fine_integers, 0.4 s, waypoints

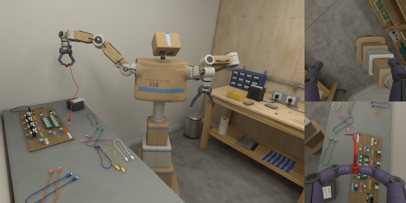R 44 -721 458, 44 15 -88, 63 -76 19, 10, tips 0 -14 130, 0 13 130. L 314 262 294, 0 0 -100, 0 -100 0, 126, tips 0 75 146, 0 -74 147. Base. Camera 1533 -168 814, -92 6 -38, 4 100 6
4360,-72080,45796,28241,10865,7483,1025,0,-1379,12977,0,1306,13024,31369,26216,29380,31414,21,-33,12610,0,7456,14602,0,-7402,14656,0,0,0

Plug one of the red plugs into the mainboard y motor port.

4143,-67891,43206,23778,18642,8897,0,0,116,12125,0,-1189,11169,31364,26192,29389,31419,23,-43,12610,0,7456,14602,0,-7402,14657,-13,3,-2
